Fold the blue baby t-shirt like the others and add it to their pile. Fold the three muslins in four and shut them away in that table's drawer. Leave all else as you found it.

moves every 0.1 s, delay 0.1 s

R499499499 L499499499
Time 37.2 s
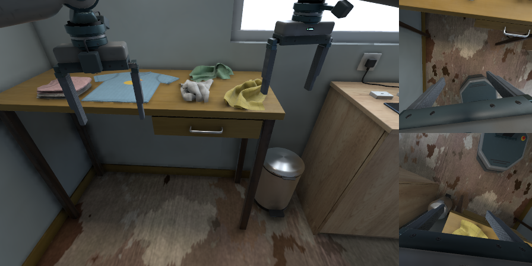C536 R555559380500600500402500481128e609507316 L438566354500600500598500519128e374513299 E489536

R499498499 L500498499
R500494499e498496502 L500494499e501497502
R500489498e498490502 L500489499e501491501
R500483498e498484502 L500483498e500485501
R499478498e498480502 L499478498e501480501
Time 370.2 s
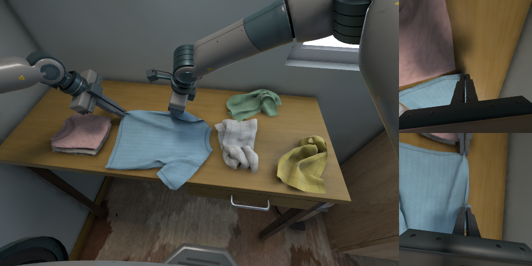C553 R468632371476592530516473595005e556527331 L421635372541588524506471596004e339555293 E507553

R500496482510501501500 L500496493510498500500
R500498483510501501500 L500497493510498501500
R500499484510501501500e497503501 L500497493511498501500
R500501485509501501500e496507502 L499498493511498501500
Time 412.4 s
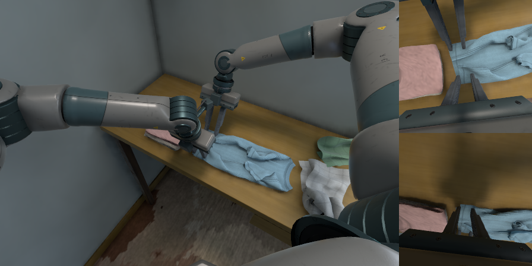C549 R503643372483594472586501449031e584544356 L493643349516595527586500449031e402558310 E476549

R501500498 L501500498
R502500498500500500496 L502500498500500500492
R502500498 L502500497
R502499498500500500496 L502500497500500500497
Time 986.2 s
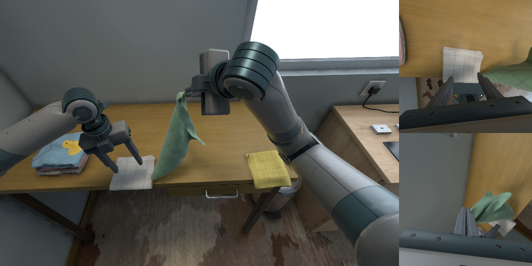C549 R484585361460564566504573431002e562609326 L431645337519598497593483531073e354598288 E497549

L501486515496480486495
L502489515496480486500
L502491515496481486496
L502492514495481486500
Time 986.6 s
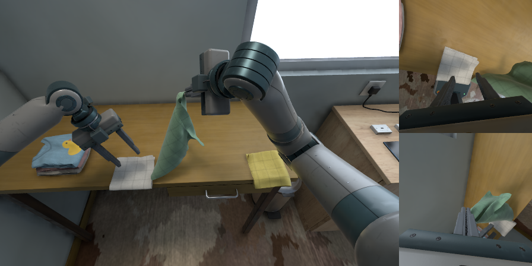C549 R484585361460564566504573431002e562609326 L432640343535594498580471553063e351597284 E497549

L502494514494482486497
L503494513492484486500
L504495513490485485496
L505495513489486485500
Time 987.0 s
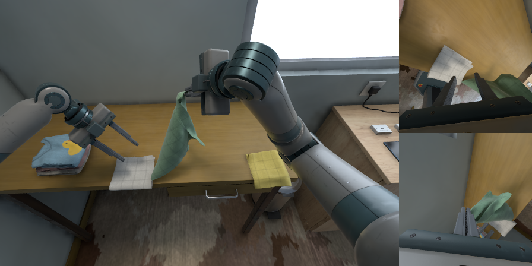C549 R484585361460564566504573431002e562609326 L432638348550586500561464571056e350599281 E497549

L506496514488486484497
L507496513488487484500
L508496514488487484497
L509497513488487484500
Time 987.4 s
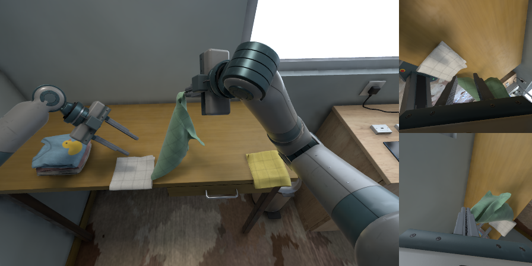C549 R485585361460564566504573431002e562609326 L434637353566576498542466584049e351602280 E497549

L510497513488487484497
L510497513488487485500
L510498512489487486500
L509498511490488487500
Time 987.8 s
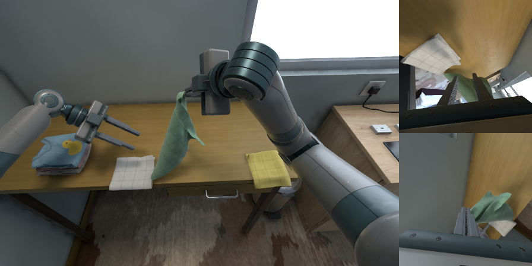C549 R485585361460564566504573431002e562609326 L437636357579562499522473594043e354607279 E497549

L508498509491490488497
L507498508493492491500
L506498506495494493500
L504499503497496496500
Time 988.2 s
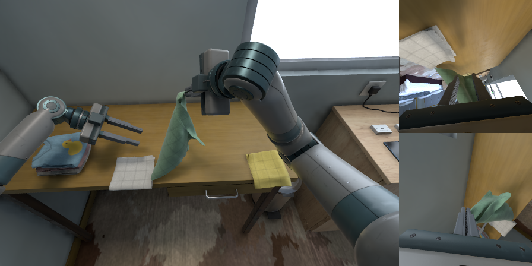C549 R485585361460564566504573431002e562609326 L439636361587550503507482598040e356611278 E497549

hold
hold
hold
R502500500e506497501 L501499500501501501500
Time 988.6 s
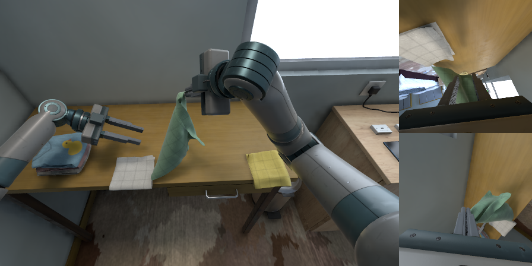C549 R485585361460564566504573431002e562609326 L440636362588547505503485599040e357612278 E497549

R502501502499499499500e511494503 L501498500503503502500
R503502504e515491504 L501498501504504503500
R504503505499499498500e516491503 L500498501506505503500
R505504505499499498500e517491503 L500499501506505504500
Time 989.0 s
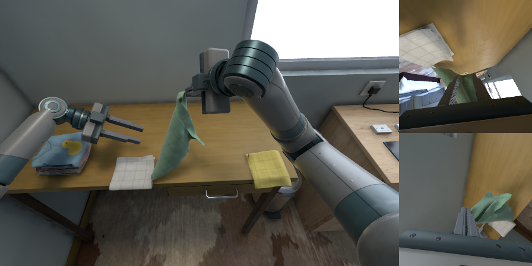C549 R485586362460565565505572431002e564607327 L440635363587549504506482598040e357612279 E497549

R504505506499498498500e517490502 L500498501507506505500
R505506506499498497500e518490502 L500498501508507505500
R505506507499498497500e518489502 L500497502509507506500
R506507508498498497500e518489502 L499498502509508506500
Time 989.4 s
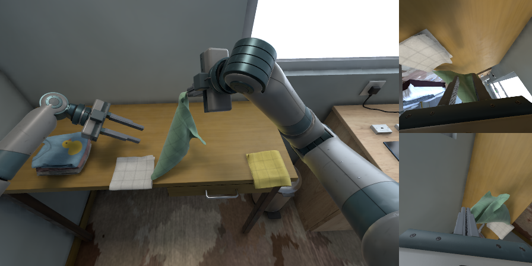C549 R486588364461567563509571430002e570604328 L439635363585553502515474595040e358610281 E497549

R506508508498498497500e517489502 L499497502510509507497
R507508509498498496500e517489502 L499497502511510508500
R508509508498498496500e517489501 L500498502512510508500
R508510508498498496500e517488501 L500497503513510508500
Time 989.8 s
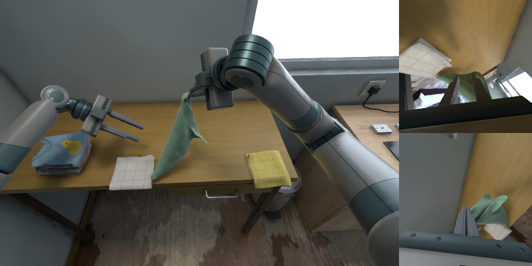C549 R488591367463570561513569429002e575600329 L439635364580560500527464589037e358608284 E497549

R509510508498498495500e518487501 L500497503513511509500
R509510508498497495500e517486501 L500496504514512509500
R510510507498497495500e516488500 L501497504514512510500
R510511506498497495500e515488500 L501498503514512510500
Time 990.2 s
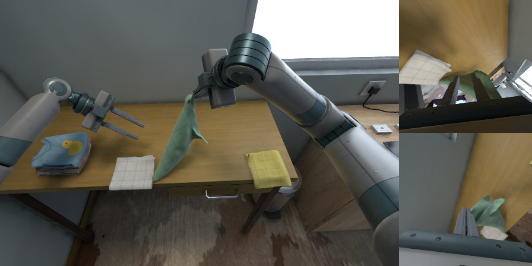C549 R490595371466574558519566427002e581595329 L438634366574567500542454578037e359606288 E497549

R510511505498497495500e514488500 L500497504514512510500
R510511503497498495500e511490500 L500497504514512509500
R510511502497498495500 L500496504514513509500
R510510501497498496500 L501497503513514509500
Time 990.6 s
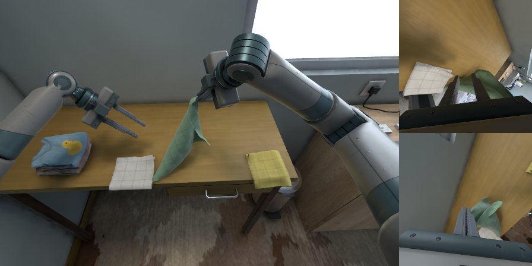C549 R493599373469578555525562426002e586591329 L438634368566575501558448563037e359603291 E497549

R510511500497499496500 L501497504512516509500
R511511499496500497500 L501497504511518509500
R512511498496501497500 L501496504510519509497
R513511497496501498500 L502496504510520509500
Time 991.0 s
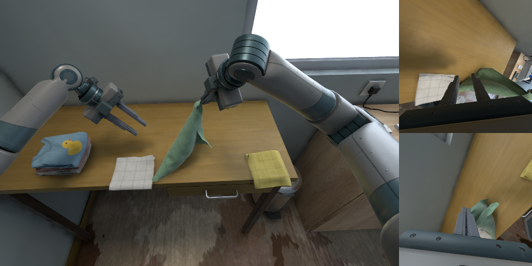C549 R496603373472581551529558424002e588591329 L438633369558581501574447542037e361600295 E497549

R513511496496501498500 L503496504510520508500
R513511496495501498500 L503496504510520508500
R513511496495501498500 L503496504510520509500
R513511496495501498500 L503497504510521509500
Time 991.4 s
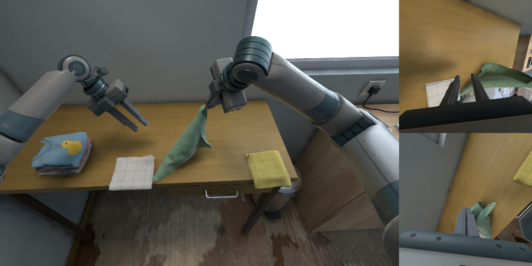C549 R501607372474584547529553421002e590592327 L439632371550587498586451517034e364597301 E497549

R513511495496501498500 L503497504510521509500
R513511495496501497500 L504497504509520509500
R513511494496501497500e509496498 L504497504510520509500
R512510494495501498500e511491499 L504497503510520508500
